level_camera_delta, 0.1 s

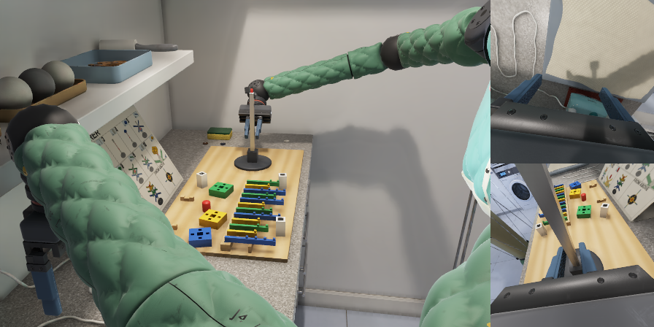R 13 522 1452, -14 50 -86, -99 0 16, 26. L -251 398 524, 0 100 0, -14 0 -99, 110. Base. Camera 642, -1 40 92, 100 2 0

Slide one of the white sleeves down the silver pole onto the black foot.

R501496503500500500500 L500500500500500500500 B500500500
